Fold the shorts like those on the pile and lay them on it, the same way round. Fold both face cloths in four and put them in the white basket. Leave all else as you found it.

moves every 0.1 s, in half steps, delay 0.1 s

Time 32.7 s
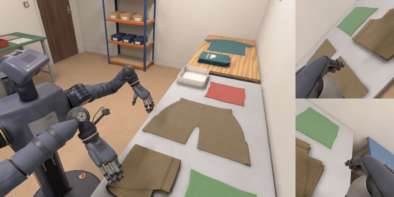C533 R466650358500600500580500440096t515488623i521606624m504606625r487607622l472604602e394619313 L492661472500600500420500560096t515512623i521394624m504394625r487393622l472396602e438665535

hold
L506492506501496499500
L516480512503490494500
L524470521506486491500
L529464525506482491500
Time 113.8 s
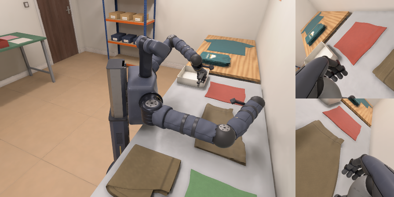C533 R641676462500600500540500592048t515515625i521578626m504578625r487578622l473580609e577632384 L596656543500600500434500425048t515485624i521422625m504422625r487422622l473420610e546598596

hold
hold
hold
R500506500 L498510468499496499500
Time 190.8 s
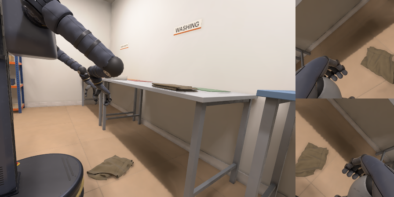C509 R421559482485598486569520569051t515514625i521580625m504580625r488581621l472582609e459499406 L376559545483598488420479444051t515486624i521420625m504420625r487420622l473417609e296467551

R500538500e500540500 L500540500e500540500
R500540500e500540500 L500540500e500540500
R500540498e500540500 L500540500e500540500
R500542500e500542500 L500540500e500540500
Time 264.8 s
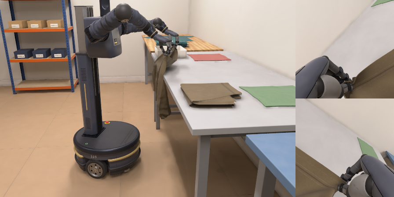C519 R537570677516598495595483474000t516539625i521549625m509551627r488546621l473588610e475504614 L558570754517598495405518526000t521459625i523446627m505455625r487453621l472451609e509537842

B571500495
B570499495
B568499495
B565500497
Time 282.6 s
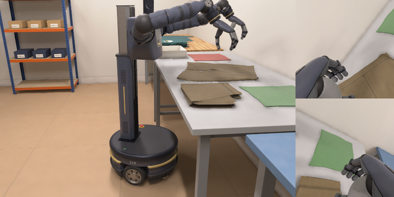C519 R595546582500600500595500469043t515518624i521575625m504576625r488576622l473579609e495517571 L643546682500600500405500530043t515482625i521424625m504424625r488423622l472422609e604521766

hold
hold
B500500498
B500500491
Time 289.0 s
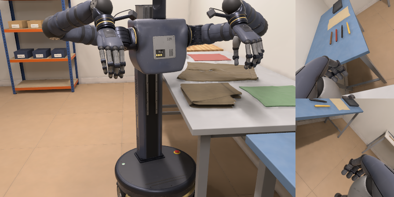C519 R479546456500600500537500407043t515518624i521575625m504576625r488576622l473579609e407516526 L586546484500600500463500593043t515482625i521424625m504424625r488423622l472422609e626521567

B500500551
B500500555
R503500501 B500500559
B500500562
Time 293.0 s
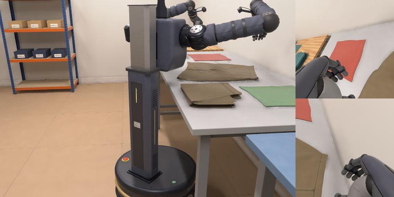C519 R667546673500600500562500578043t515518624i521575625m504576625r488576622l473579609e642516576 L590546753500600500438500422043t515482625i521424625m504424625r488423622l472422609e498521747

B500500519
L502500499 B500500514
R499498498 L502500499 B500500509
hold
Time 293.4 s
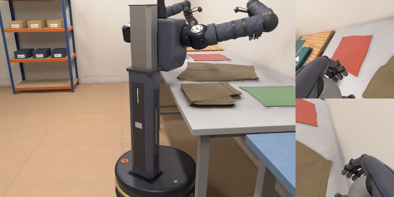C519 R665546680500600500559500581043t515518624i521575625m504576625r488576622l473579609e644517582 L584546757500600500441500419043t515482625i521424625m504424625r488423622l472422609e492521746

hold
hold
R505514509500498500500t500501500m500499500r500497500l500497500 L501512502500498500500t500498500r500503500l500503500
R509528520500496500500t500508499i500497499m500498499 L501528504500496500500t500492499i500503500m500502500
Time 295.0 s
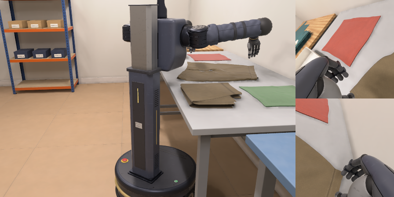C519 R676583706499600500544501590038t515521624i521573626m504573625r488573622l473576609e648525606 L585582761500600500458500409037t515479624i521427625m504427625r488426622l472424609e494538747

R515548535501494497500 L501550504500492500500
R514544531500494500500 L501544504500492500500
R513538527500496500500 L502538506502494499500
R509532522502496499500 L501532504502496499500
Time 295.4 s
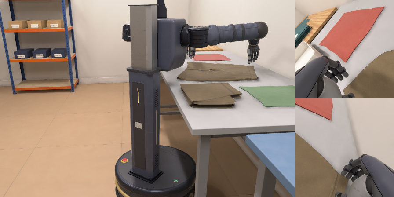C519 R679593713500600499540501592038t515521624i521573626m504573625r488573622l473576609e647530615 L586592762500600500463500407037t515479624i521427625m504427625r488426622l472424609e495544746

R504518511 L499518503
R501506502
hold
hold
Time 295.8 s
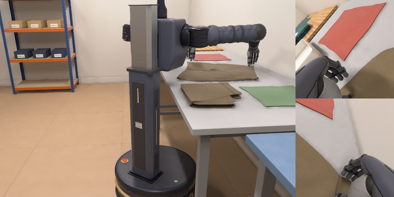C519 R680595714500600500539500592038t515521624i521573626m504573625r488573622l473576609e647532617 L585595762500600500464500407037t515479624i521427625m504427625r488426622l472424609e495545746

L500500500
hold
R500498500
L500500500
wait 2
R501508497 L503508497500494500500e506498498
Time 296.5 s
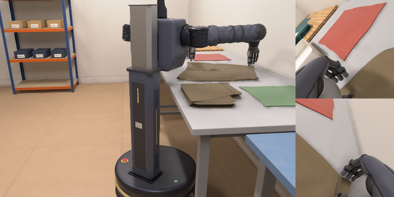C519 R680595714500600500539500592038t515521624i521573626m504573625r488573622l473576609e647532617 L586595762500600500464500407037t515479624i521427625m504427625r488426622l472424609e495545746

R501514496500498500500 L506516492500490500500e515502495
R502520493 L509518489500488500500e519506494
R502518493500498500500e502506499 L510518491500488500500
R501514496 L505514496
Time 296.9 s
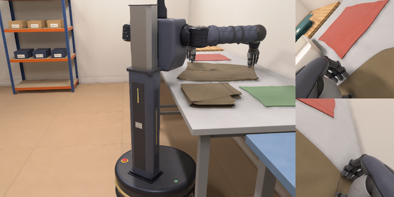C519 R680598713500600500538500593038t515521624i521573626m504573625r488573622l473576609e647534617 L587599760500600500471500404037t515479624i521427625m504427625r488426622l472424609e499546745

R499510498 L501510497
R498512501 L497512499
R500508500 L500508500
R500506500 L500506500
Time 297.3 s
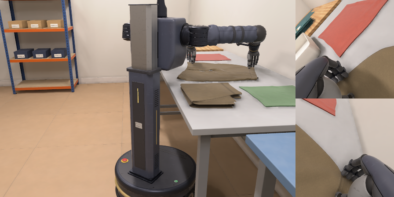C519 R680600713500600500538500593038t515520624i521573626m504573625r488573622l473576609e647534617 L587600760500600500472500404037t515479624i521427625m504427625r488426622l472424609e500546744

hold
hold
R499506498t501504500i500495500m500496500r500495500l500495500 L500504500t500497500i500503500m500504500r500505500l500504500
R499506496t500505500i500494500m500495500r500494500l500494500 L499504496t500496500i500504500l500505500
R498506494i500494500m500495500r500494500l500494500 L499504496i500504500m500505500r500506500l500505500
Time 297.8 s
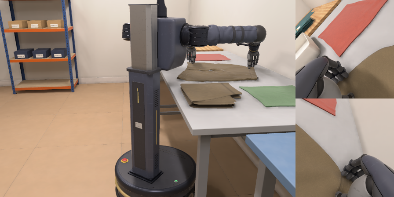C519 R680600713500600500538500593033t515522624i521570626m504570625r488570622l473572609e647534616 L587601760500600500472500404033t515477624i521430625m504429625r488430622l472428609e499547744

R498506494t500505500i500494500m500495500r500494500l500495500 L499504496t500497500i500504500m500505500r500506500l500505500
R499506496t501504500i500494500m500495500r500494500l500495500 L499504496t500497500i500504500r500506500l500505500
R501506496t501504500i500493499m500495500r500494500l500495500 L499504496t500497500i500504500m500505500r500506500l500505500
R500506494t501505500i500493499m500495500r500494500l500496500 L499504496t500497500i500504500m500505500r500506500l500505500
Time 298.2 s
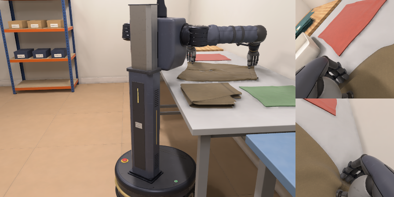C519 R680600712500600500538500593022t514526624i521563626m504564625r488562622l473565609e647534615 L587601759500600500472500404024t515473624i521434625m504435625r488437622l472434609e499547744

R498506494t501505500i500494500m500495500r500494500l500496500 L499504496t500497500i500505500m500505500r500506500l500506500
R498506494t500505500i500495500m500495500r500494500l500496500 L498504494t500497500i500505500m500505500r500506500l500506500
R498506494t500505500i500495500m500495500r500494499l500496500 L498504494t500497500i500505500m500505500r500506500l501506500
R498506494t500505500i500494500m500495500r500494499l500496500 L499504496t500497501i500505500m500505500r500506500l501506500
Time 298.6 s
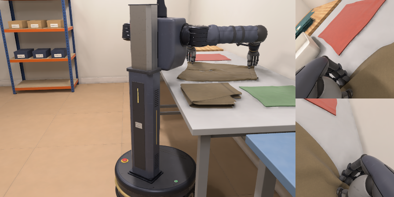C519 R679600711500600501538500593011t515532625i521557626m504558625r487555622l472560609e648534614 L587601758500600500472500404013t515469624i521440625m504441625r488445622l472441609e499547744

R498506494t500506500i500494500m500495500r500494500l500496500 L499504496t500497501i500505500m500505500r500506499l500506500
R498506494t501506500i500493499m500494500r500495500l500496500 L498504494t500497501i500505500m500505500r500506499l500506500
R500506494t501507499i500492498m500494499r500495500l500496500 L498504494t500495500i500506500m500505500l500506500
Rt500503499i499496499m500493499l500496500 Lt500494500i500506500m500506500r500503500
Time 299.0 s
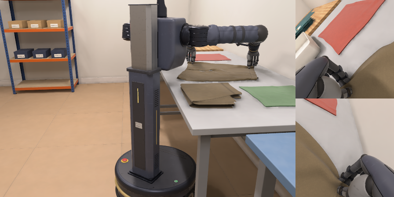C519 R679600710500600501538499593006t515533626i522554627m504554627r487549622l472555609e648533613 L586600757500600501472501404005t515466625i521445626m504446626r488452621l472449610e499547744

Rt500505499i499495499l500495500 Lt500493500i500507499m500506500
Rt501518495i499490496m501495497l500495500 Li500507498m500503499
Rt503529489i498484493m501492495 Lt501483495i499510497m501506497
Rt504537483i498479491m501490494 Lt502471488i498516493m501510495
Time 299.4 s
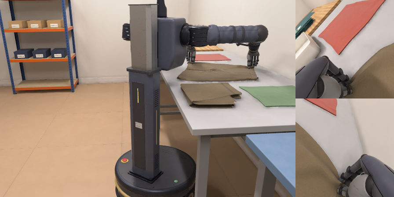C519 R679600710500600501538499593004t515534625i520553626m504553626r487547622l472549609e648534613 L586600756500600501472501404000t515464626i522448626m504449626r488453621l472451609e499547744

Lt504464482i497521490m501511494
Lt503464483m501511495
Li496519491
Rt505535484m502489494
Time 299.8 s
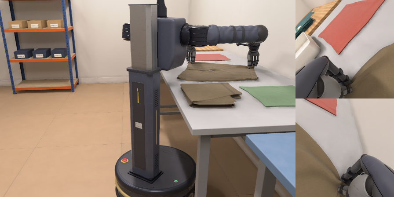C519 R679600710500600501538499593003t514535625i519553626m503553626r487547622l472549609e648534612 L586600756500600500472500404000t516462625i522449626m505451625r488453621l472451609e499547744

hold
R499506498 Lt503465483
R499502498 L499500498
R499494496 L499492496
R501488496 L499486496
R500484494 L498482494
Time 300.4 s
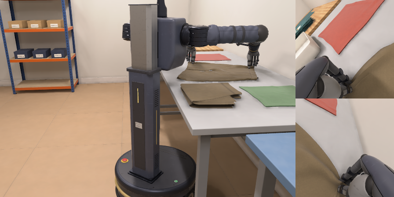C519 R679599709500600500538500593003t514536625i519553626m504553626r487547622l472549609e648533612 L586599756500600500472500404000t516462625i522449626m505451626r488453621l472451609e499546745

R498482492 L497476490
R497482490 L494474487
R497482490 L495472485498502501500
R497482490 L495472485
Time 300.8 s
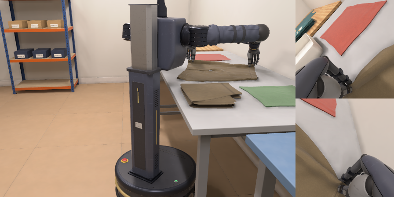C519 R678595708500600500538500593002t514536625i519553626m504553626r487547622l472549609e648531609 L585594754500600500472500404000t516462625i522449626m505451626r488453621l472451609e498544745

R497482490 L495470485500502500500
R497482490 L495474485
R498488492 L497484490e503484501
Re499496496 Le498492501
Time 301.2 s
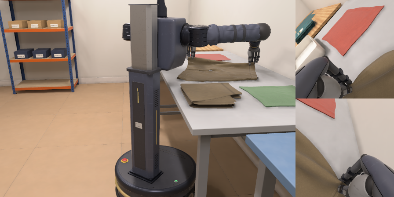C519 R678591706500600500538500593002t514536625i519553626m504553626r487547622l472549609e648530607 L585588750500600500471500404000t516462625i522449626m505451626r488453621l472451609e498541745

hold
hold
hold
hold
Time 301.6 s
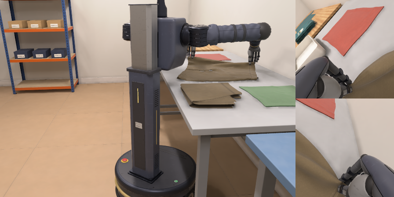C519 R678591705500600500538500593002t514536625i519553626m504553626r487547622l472549609e648530607 L585588750500600500471500404000t516462625i522449626m505451626r488453621l472451609e498541745

R498490494500498500500 L498476494
R496478489 L496452487
R496472482500498500500 L493450477
R496474480 L492458469
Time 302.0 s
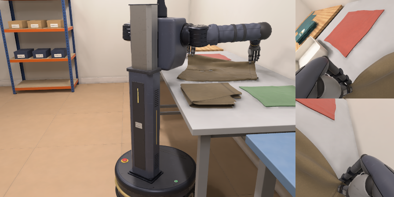C519 R677588703500600500537500593002t514536625i519553626m504553626r487547622l472549609e648529604 L584581748500600500471500404000t516462625i522449626m505451626r488453621l472451609e498538746

R494478481500498500500 L492464467
R494480481500496500500 L492466469e503476501
R495480478 L490468470
R495478478498498501500 L490468468
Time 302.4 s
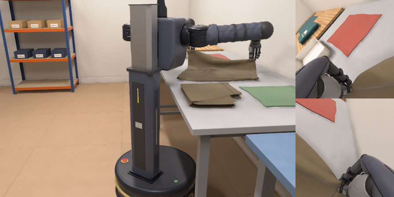C519 R676583699500600501535499594002t515536625i519553626m504553626r487547622l472549609e648528599 L582573741500600500471500404000t516462625i522449626m505451626r488453621l472451609e499534745

R493478479498498501500 L490468468
R494480481500498500500 L490468468e507468496
R494480481500498500500e497490478 L492468467e503454497
R493480479e498488480 L492468467e503450495
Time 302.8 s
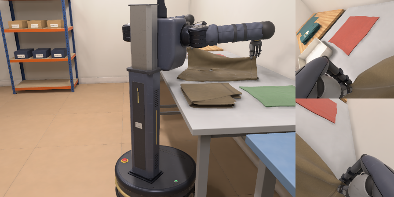C519 R675579695500600500534500594002t515536625i519553626m504553626r487547622l472549609e648527594 L580567734500600500471500404000t516462625i522449626m505451626r488453621l472451609e500527745

R493480477500498500500e497492478 L489470466e502448493
R493484477500496500500e497498478 L489470466e501450491
R495480477 L490468463e503448489
R495480477500498500500 L490470461e502446487
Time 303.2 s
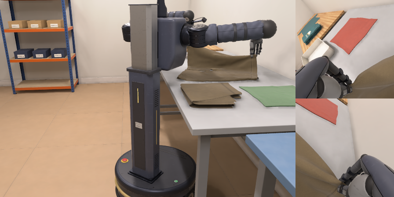C519 R673575690500600500532500595002t515536625i519553626m504553626r487547622l472549609e647525589 L578560726500600500471500404000t516462625i522449626m505451626r488453621l472451609e501516743

R494480475498498501500 L488470462e501446485
R492480475 L487470460e501446483
R491482473500498500500 L488472457e502444479
R491482473500496500500 L488472456e503444476
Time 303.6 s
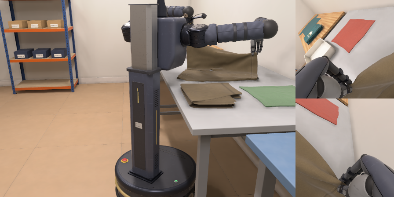C519 R672571684500600500530500595002t515536625i519553626m504553626r487547622l472549609e646525584 L575554717500600500471500404000t516462625i522449626m505451626r488453621l472451609e501504739

R493482471 L487472454e502446474
R492484469501498502500 L487474452e501444470
R492486467500498500500 L484476450e502446468
R490486470500498500500 L485478452e506460473
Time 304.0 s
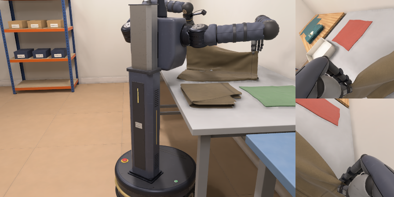C519 R670568678500600500529500596002t515536625i519553626m504553626r487547622l472549609e644526577 L572548707500600500471500404000t516462625i522449626m505451626r488453621l472451609e502492733

R494492481 L490488470
R498498494 L497496490
hold
hold
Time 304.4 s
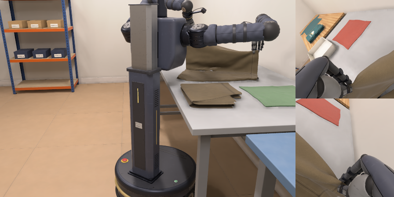C519 R669566675500600500528500596002t515536625i519553626m504553626r487547622l472549609e644526575 L571547703500600500471500404000t516462625i522449626m505451626r488453621l472451609e502490731

hold
hold
L499498498
R500500500
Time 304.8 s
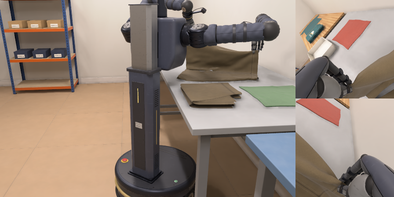C519 R669566675500600500528500596002t515536625i519553626m504553626r487547622l472549609e644526575 L571547703500600500471500404000t516462625i522449626m505451626r488453621l472451609e502490731

hold
hold
hold
hold
